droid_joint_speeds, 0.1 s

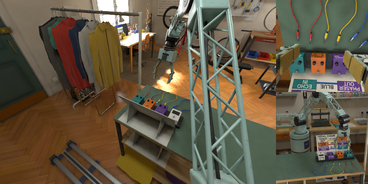R joints 21 45 79 8 67 -149, 832 -259 234, -13 18 -97, -82 -57 0, 120. Torso joints 155. Base. Camera 62 185 777, 75 -23 -62, -29 -96 0

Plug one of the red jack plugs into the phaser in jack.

[-0.21, 0.06, 0.14, -0.07, -0.49, 0.29, 0.55, 0.000, 0.000, 0.000, 0.00]
